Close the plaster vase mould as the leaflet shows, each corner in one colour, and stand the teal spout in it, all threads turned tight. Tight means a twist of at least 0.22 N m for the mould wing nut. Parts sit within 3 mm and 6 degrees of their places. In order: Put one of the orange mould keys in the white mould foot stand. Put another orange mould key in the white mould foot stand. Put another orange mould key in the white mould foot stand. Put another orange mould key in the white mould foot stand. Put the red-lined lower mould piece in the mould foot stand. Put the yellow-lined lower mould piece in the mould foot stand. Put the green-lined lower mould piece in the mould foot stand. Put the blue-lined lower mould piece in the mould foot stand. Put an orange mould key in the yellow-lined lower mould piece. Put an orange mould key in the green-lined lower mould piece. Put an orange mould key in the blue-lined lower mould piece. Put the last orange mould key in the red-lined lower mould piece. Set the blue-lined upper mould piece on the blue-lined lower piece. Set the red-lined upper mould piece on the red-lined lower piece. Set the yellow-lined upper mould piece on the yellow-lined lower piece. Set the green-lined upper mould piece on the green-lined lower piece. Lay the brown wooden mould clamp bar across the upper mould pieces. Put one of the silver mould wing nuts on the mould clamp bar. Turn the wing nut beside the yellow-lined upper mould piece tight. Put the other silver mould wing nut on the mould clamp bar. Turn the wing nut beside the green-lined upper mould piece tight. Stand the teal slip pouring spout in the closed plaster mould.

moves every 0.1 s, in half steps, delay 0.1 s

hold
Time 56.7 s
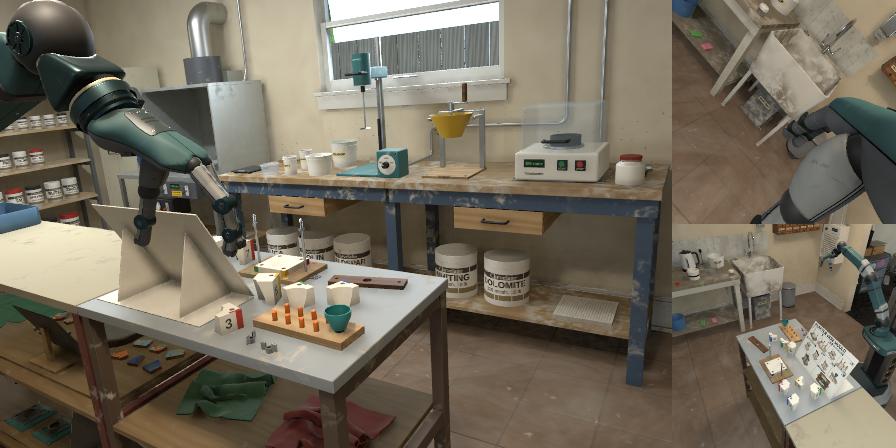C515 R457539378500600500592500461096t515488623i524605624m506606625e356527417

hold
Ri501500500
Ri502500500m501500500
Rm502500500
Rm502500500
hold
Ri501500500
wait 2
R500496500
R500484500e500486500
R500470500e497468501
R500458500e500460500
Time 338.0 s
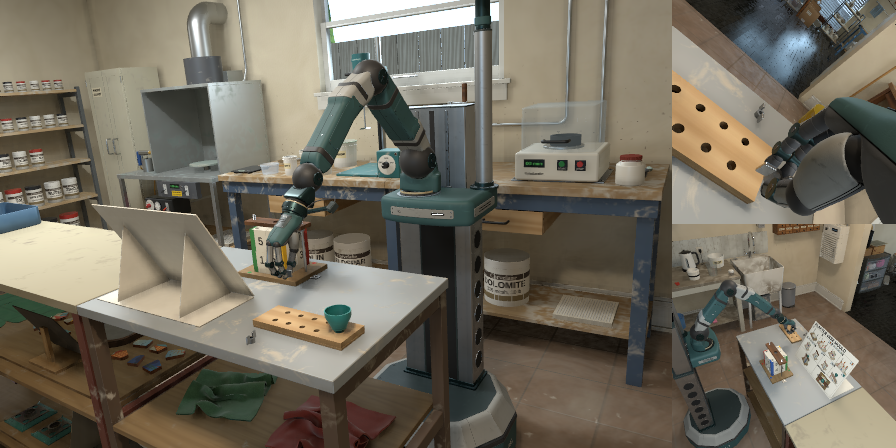C515 R460607545497600498435497424007t515535624i524557625m506557625e523500620

R511456602500512500500
R511454602503512499500
R509454601503514499500
R508456602500516500500
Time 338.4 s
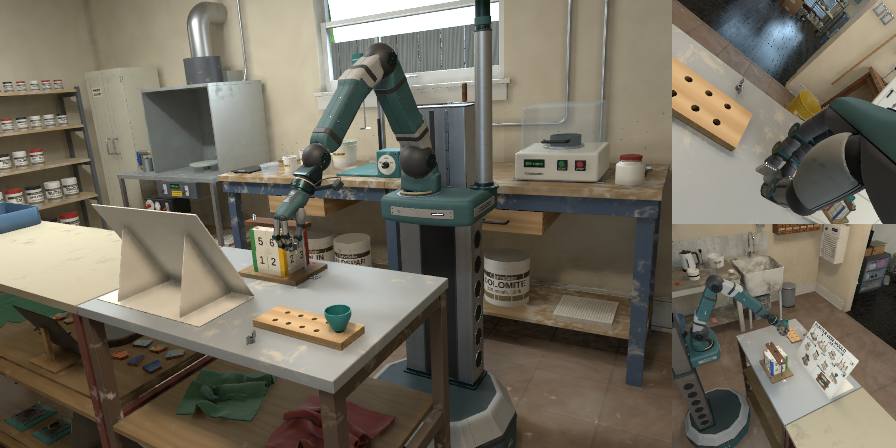C515 R463598566496600498428496430007t515535624i524557625m506557625e532489636

R508456602500516500500
R508458602502516501500
R505466599502518501500
R504474589500518500500
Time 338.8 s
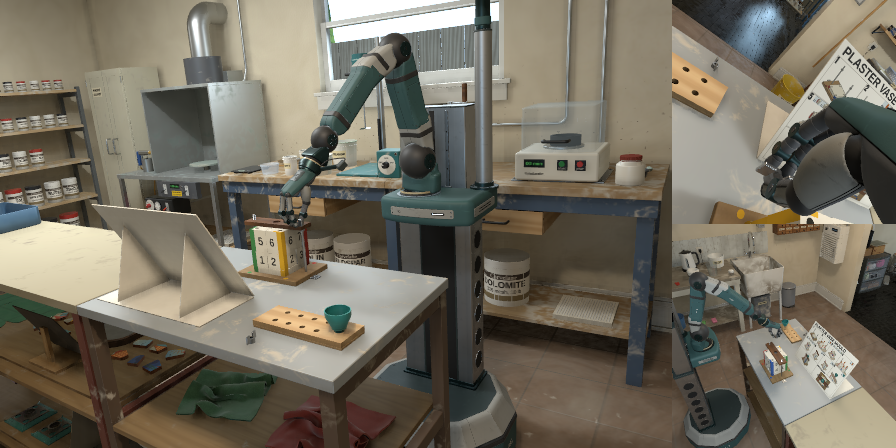C515 R466588588495600498421495440007t515535624i524557625m506557625e545483650

R502490563503512499500
R499504538503506499500
R495508518
hold
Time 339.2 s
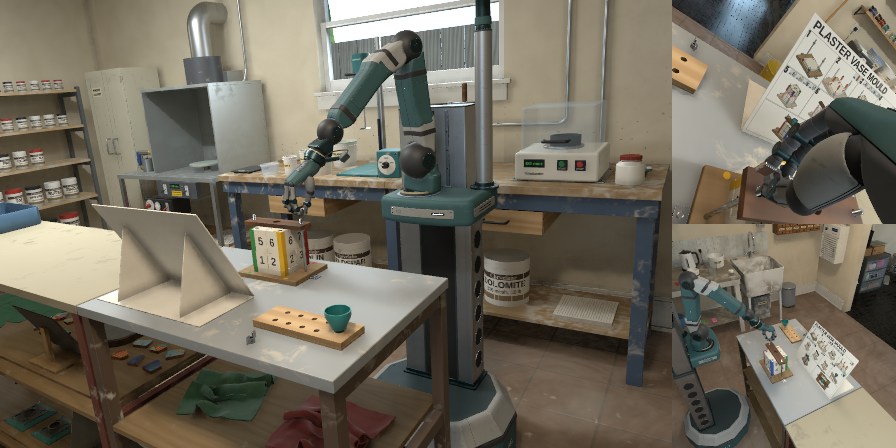C515 R467586602495600499415495447007t515535624i524557625m506557625e553481657

hold
R499498502
Rt502510497i498494498m500494498
R498502499
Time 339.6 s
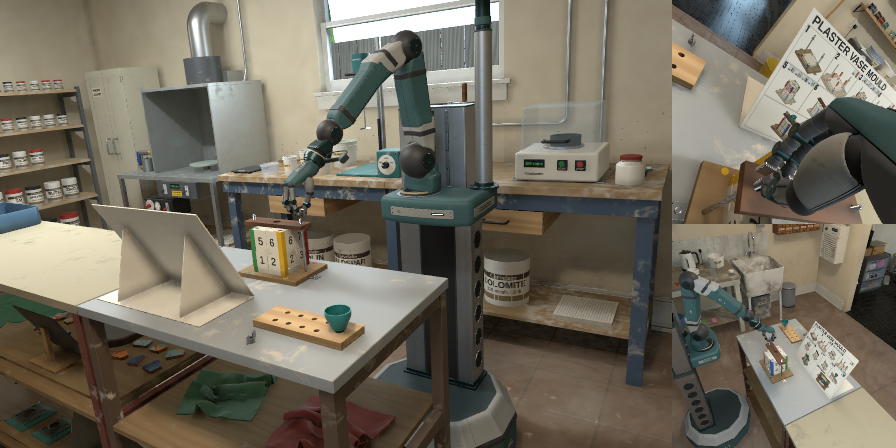C515 R467586603495600499415495447007t515535624i524557625m506557625e553481657

R498506499
R498506499
R500506500
R500508500
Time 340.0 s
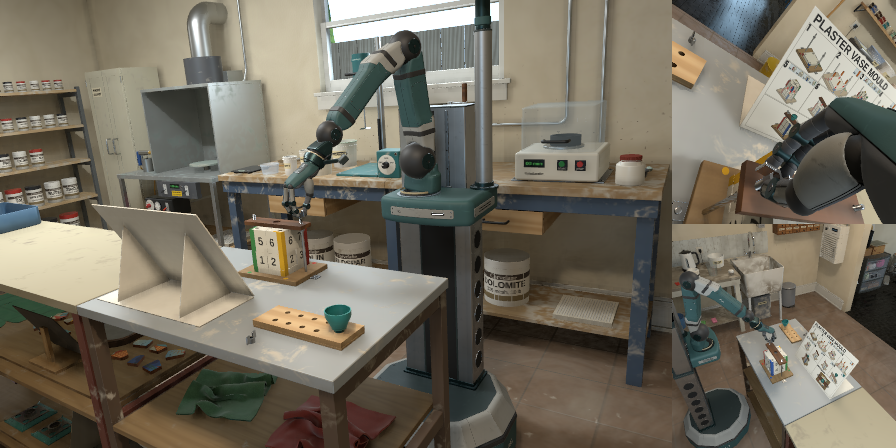C515 R467587602495600499415495447007t515535624i523557625m506557625e552481656

R500508500
R500506500
hold
hold
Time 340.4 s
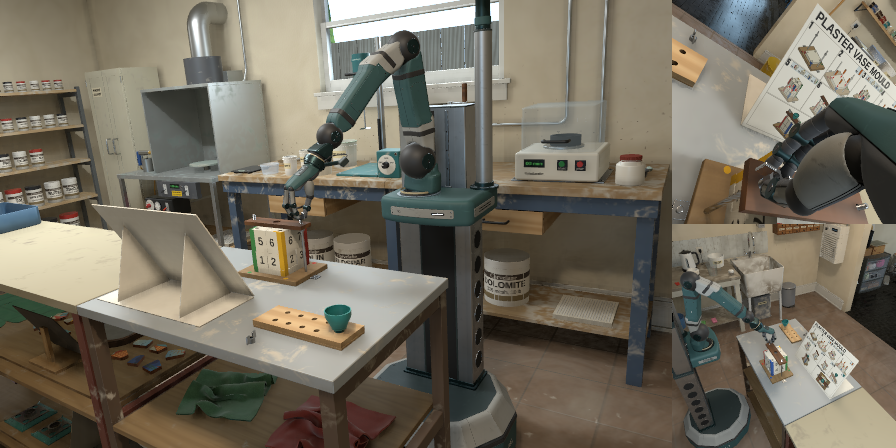C515 R467589602495600499415495447007t515535624i523557625m506557625e551482656

hold
R500502500t502519493i498490496m499491495
R500506500t504531486i497484493m499485492
R500508500t504535483i497482492m499483491
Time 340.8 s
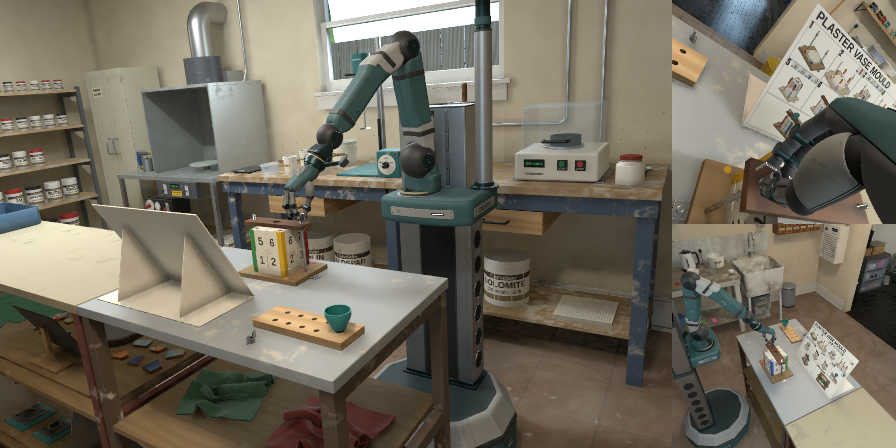C515 R467589602495600499415495447006t515535624i523556625m506557625e551482656

R499508502
R499506502t504531485i495485493
Rt502523490i495491496m499487494
Rt501508497i498498499m499495498
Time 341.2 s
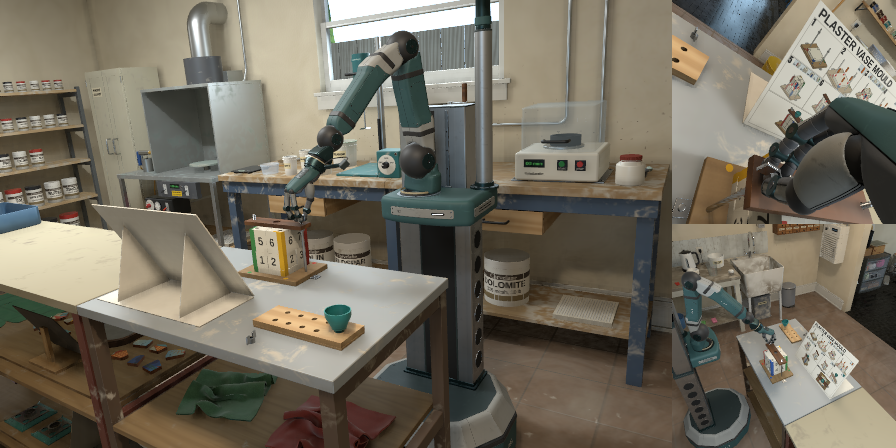C515 R467591602495600499415495447003t515536624i525553624m506557625e550482655

Rt500499500i502500500m500501500
Rt500497500i501502500m500503500
Rt500496500i501504500m500505500
Rt500484500i501519500m500516499
